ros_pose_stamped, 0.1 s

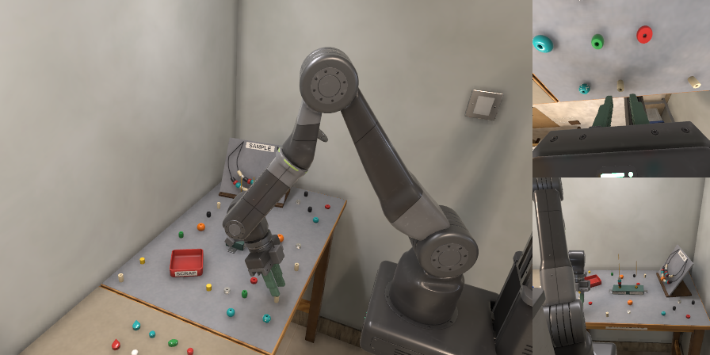R 395 79 51, -42 0 -91, 0 -100 0, 28. Base. Camera 162 775 748, 33 -82 -47, -91 -40 5
pose: {position: {x: 0.3947, y: 0.0788, z: 0.0510}, orientation: {x: -0.976, y: -0.002, z: 0.217, w: 0.000}}
gripper: {position: 0.0277}
base: {forward: 0.0000, left: 0.0000, turn_left: 0.000}

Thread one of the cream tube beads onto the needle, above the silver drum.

pose: {position: {x: 0.3949, y: 0.0785, z: 0.0478}, orientation: {x: -0.976, y: -0.003, z: 0.217, w: 0.001}}
base: {forward: -0.0002, left: 0.0001, turn_left: 0.000}
